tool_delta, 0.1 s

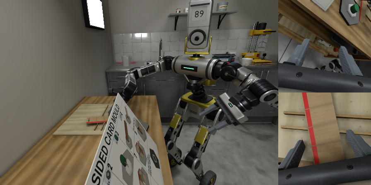R -182 423 729, -60 79 -12, -25 -4 97, 88. L 260 318 484, -69 69 21, -15 -43 89, 62. Base. Camera 1276, -1 36 93, 100 3 0

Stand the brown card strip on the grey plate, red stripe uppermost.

R498500504500500500500 L500500500500500500500 B500500500
